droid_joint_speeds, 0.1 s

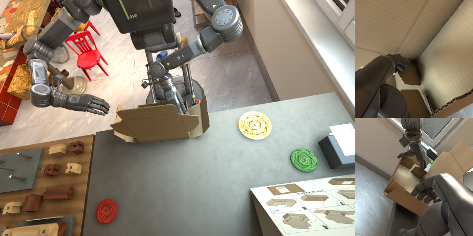R joints 54 63 -52 91 124 -69 -71, 446 -256 147, 3 29 -96, 10 95 30, 65, tips 15 7 124, 21 87 125, 4 87 125, -12 88 122, -28 89 109. L joints 87 22 -112 106 35 -88 88, 478 97 53, 7 36 -93, -100 5 -6, 96, tips 14 21 118, 21 -116 117, 4 -117 118, -16 -122 114, -27 -108 99. Torso joints 272. Base. Camera 920 167 802, -48 -11 -87, 10 98 -17

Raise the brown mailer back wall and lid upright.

[0.00, -0.01, 0.00, -0.01, 0.00, -0.01, 0.00, 0.32, 0.000, 0.000, 0.000, 0.000, 0.000, 0.000, 0.000, 0.000, 0.000, 0.000, 0.000, 0.000, 0.000, 0.000, 0.000, 0.00, 0.00, 0.00, 0.00, 0.00, 0.00, 0.00, 0.01, 0.000, 0.000, 0.000, 0.000, 0.008, 0.009, 0.000, 0.000, 0.000, 0.000, 0.000, 0.000, 0.000, 0.000, 0.000, 0.000, 0.000, 0.000, 0.00]
